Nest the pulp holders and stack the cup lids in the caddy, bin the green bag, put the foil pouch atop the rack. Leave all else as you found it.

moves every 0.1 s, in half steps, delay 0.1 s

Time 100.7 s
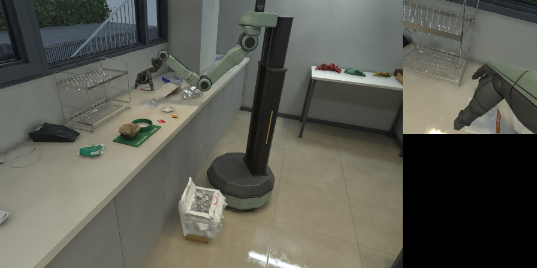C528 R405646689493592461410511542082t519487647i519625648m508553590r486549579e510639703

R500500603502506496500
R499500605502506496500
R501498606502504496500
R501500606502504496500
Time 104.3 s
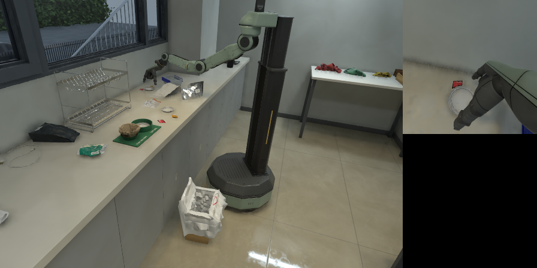C528 R396669791482594472420503559082t519487647i519625648m508553590r486549579e506620748

R498540499501500503500
R500528500
R500520500
R500514500
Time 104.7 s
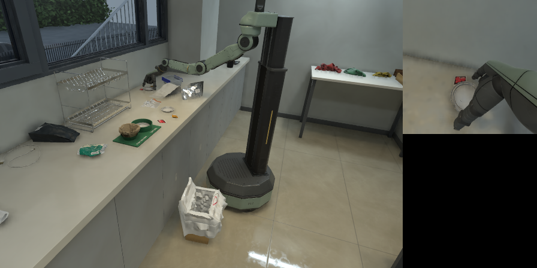C528 R395679790480594473419500559082t519487647i519625648m508553590r486549579e507621747

R500506500
hold
hold
hold
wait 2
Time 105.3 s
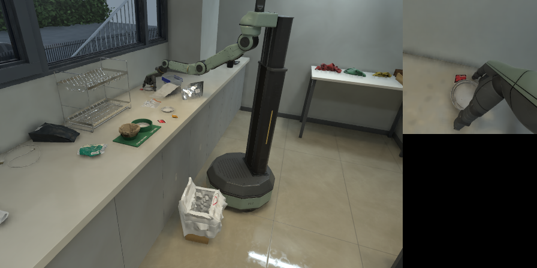C528 R395681790480594473419500559082t519487647i519625648m508553590r486549579e507621747

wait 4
Rt500507501i500492501
Rt500511501i500488501
Rt500513501i500488501
Rt500513500i500489500
Rt500513500i500493500
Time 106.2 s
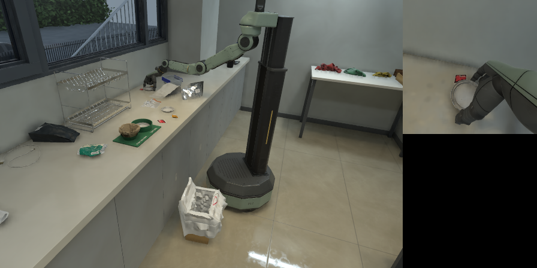C528 R395680790480594473419500559066t520497649i519612650m508553590r486549579e507621747

Rt500506500i500494500
Ri500495501m500500499
Rt499505501m500500496r500500497
hold
Rm500500496r500500496
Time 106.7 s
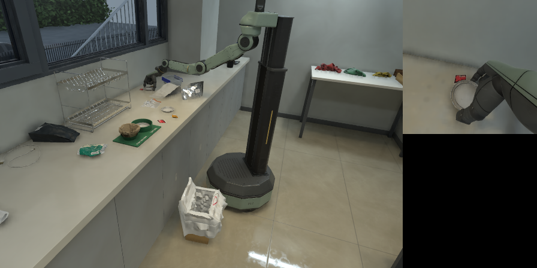C528 R395680790480594473419500559061t520501648i519609650m508553588r486549579e507621747

Rm500500497r500501497
hold
hold
R500474496
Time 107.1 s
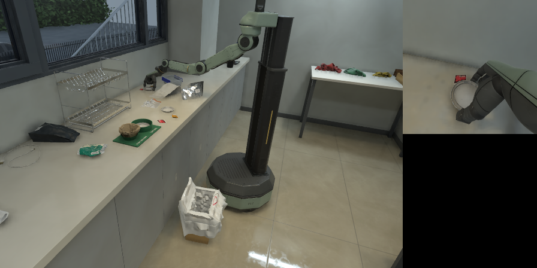C528 R395680790480594473419500559060t520501649i519609650m508553584r486550574e507621747

R500444485
R497432459
R497436433
R498438418
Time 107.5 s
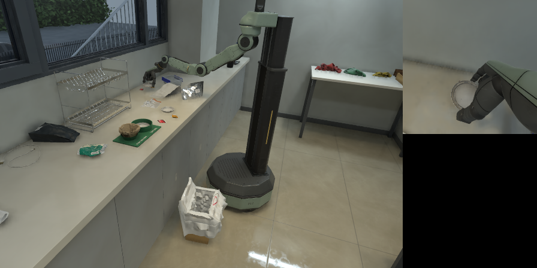C528 R395668784480594473420500559059t519502649i519609650m508553584r486550574e508625744

R497442413
R499444410
R504444409
R505444410
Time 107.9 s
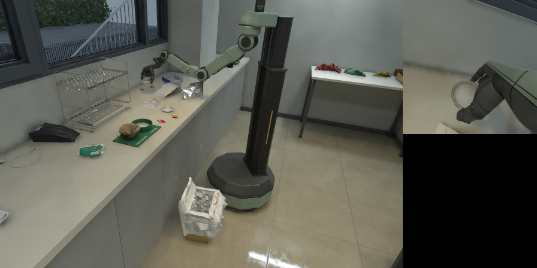C528 R395656765479594473420499560059t519502649i519608650m508553584r486550574e509631735

R505444410
R506446408
R509448407
R510450406
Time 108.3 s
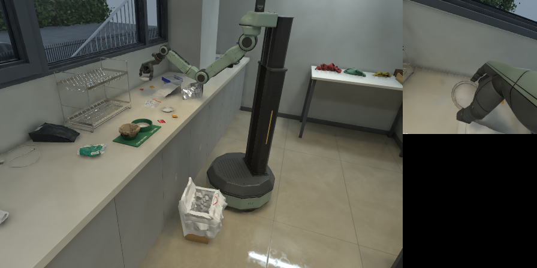C528 R397643745479594473420499560059t519502649i519608650m508553584r486550574e508633726

R510450406
R512454405
R515456404
R516460402
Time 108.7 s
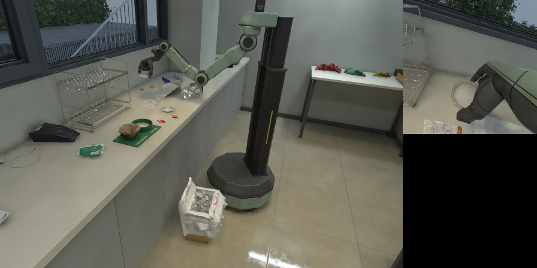C528 R400633724479594473420499560059t519502649i519608650m508553584r486550574e506634716

R514464401
R515472399
R517478398
R517486398
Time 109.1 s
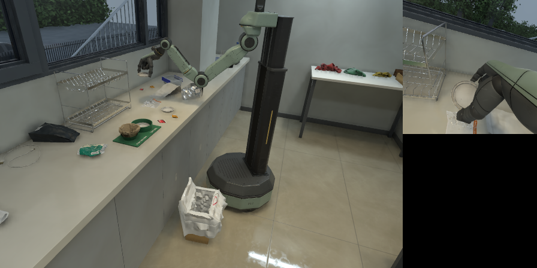C528 R404626702479594473420499559059t519502649i519608650m508553584r486550574e504633705

R518492396
R519502399
R519512399
R518520401
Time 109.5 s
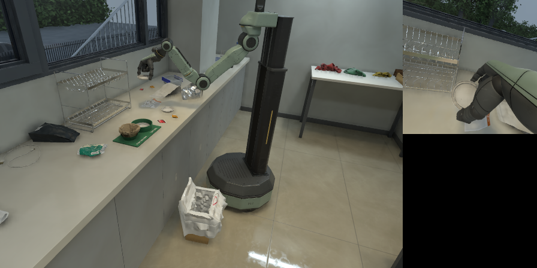C528 R408625679480594473420500559059t519502649i519608650m508553584r486550574e506634692

R518526401
R519532403t501504500m500500499r500500499
R519536405
R520542406
